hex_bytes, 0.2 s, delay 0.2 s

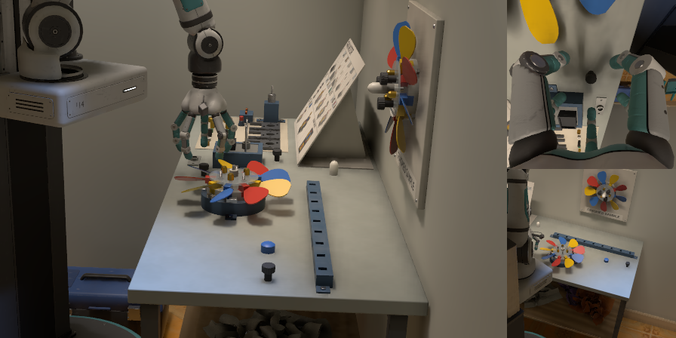R -101 544 1822, 0 100 0, -62 0 79, 100, tips 0 -63 147, 53 -17 147, 33 45 147, -33 45 147, -53 -17 147. Camera 614, 1 31 95, 100 -3 0

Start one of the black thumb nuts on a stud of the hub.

8008008008068097FB9318008568007AD81F8017CE7AF8018347B480185381F801
